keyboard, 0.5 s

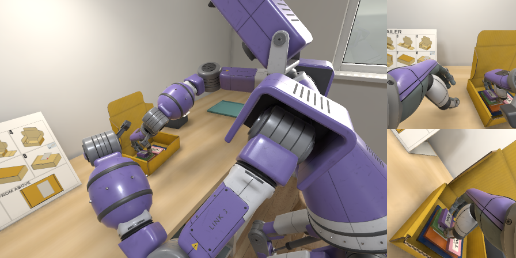R -229 463 721, 6 95 29, -89 -8 45, 35, tips 13 21 124, 21 71 125, 5 71 125, -13 66 121. L -282 375 554, 13 81 57, 91 13 -39, 32, tips 15 -23 124, 24 -70 125, 6 -70 125, -10 -40 66. Base. Camera 516, -2 45 89, 100 4 0

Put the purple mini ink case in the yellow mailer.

R> r7 z7 thumb -1 -10 1 index 0 8 1 middle 0 7 1 ring 0 5 0
